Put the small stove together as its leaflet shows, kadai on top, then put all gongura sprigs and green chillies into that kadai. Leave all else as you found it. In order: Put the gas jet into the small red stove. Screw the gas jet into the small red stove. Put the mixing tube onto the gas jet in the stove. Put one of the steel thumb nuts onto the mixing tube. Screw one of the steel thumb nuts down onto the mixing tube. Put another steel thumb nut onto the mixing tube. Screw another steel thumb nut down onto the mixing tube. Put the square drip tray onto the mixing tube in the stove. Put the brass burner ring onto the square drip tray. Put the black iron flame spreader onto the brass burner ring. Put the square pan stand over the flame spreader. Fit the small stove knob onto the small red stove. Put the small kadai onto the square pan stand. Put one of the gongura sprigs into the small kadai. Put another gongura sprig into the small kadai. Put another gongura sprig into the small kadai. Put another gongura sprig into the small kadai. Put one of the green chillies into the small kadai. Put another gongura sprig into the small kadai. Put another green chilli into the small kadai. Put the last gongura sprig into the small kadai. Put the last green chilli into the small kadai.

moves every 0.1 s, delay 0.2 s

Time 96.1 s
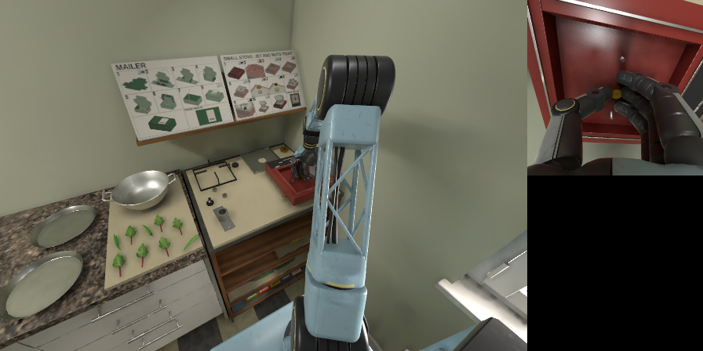C539 R549659449497600504447495584012t500484673i530510675m500520678r470510674e539527349

R500501501500541500500t500514495
R500501502500541500500t500513495i500499500r500499500
R500501502500531499500t500506498m500493498
R500501502500516499500t500500499i500501500m500499500r500501500
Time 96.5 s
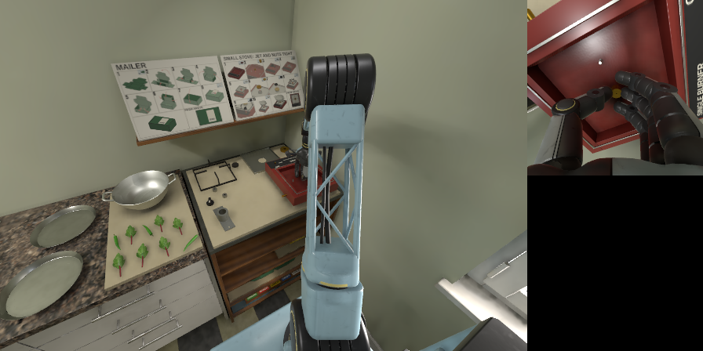C539 R549659449500600505510495599012t500484673i530508675m500519678r470508674e532527350

R499501502m500501500
Rt500500499i500502500r500502500
Rt500500499i500502500m500502500r500502500
Rt500499500i500503500m500502500r500503500
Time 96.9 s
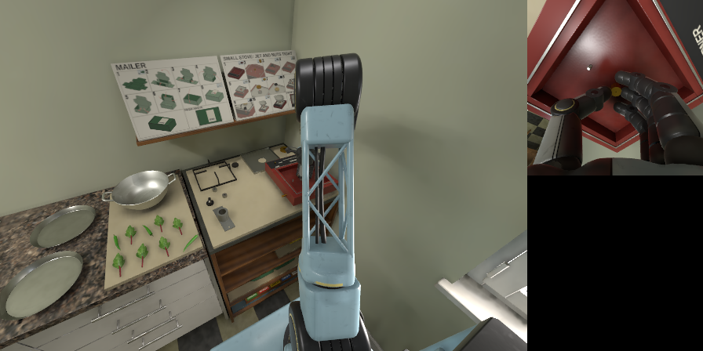C539 R549659449502600505538495592014t500482673i530508675m500519678r470509674e528527350

Rt500495501i500507501m500507500r500507501
R499501501t500491502i500512502m500508500r500511502
Rt500489503i500512503m500505500r500511503
Rt500488503m500501500r500509502
Rt500488503i500505501m500499500r500505502
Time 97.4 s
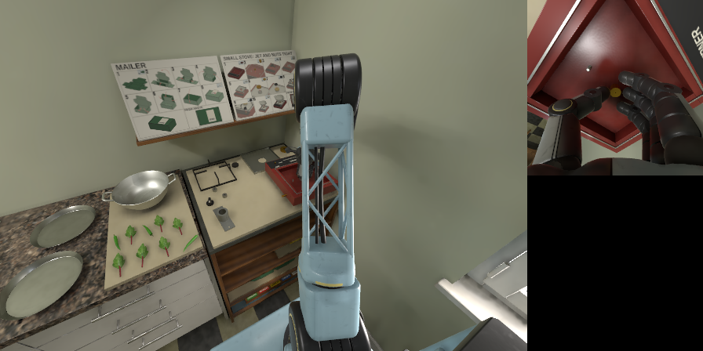C539 R549659449502600505538495592023t500479673i530516676m500525678r470516675e528527350

Rt500488503r500503501
Rm500499500
Rt500490503
Rt500489502i500503500m500501500r500503500
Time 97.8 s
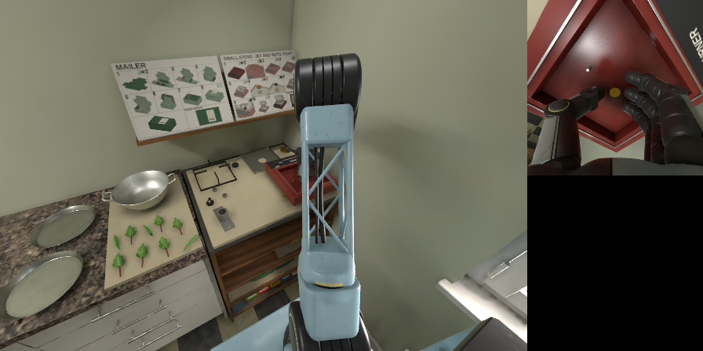C539 R549659449502600505538495592031t500472675i530524678m500526678r470524678e528527350

R498494498t500485502i500506500m500505500r500506500
R497480497t500481501i500509500m500509500r500509500
R484470490501503500500t500487500i500511500m500511500r500511500
R467472480500506500500t500496499i500510500m500510500r500510500
R452482472500509500500t500502499
